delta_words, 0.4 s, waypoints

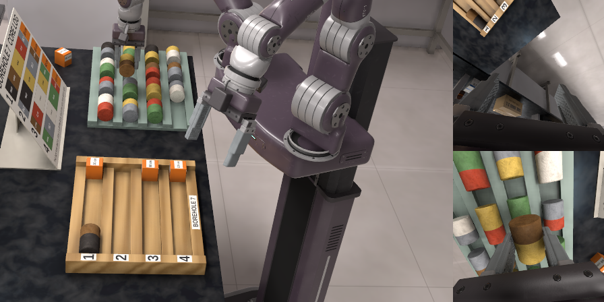R -165 1108 1944, 0 100 1, -99 0 -11, 46. L 72 786 1102, -28 92 -28, 70 0 -71, 94. Base. Camera 2080, 7 58 81, 99 -13 0

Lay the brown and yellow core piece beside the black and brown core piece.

R left 4 near 144 tipnear 1 close 14 L right 0 tipaway 0 B500500500
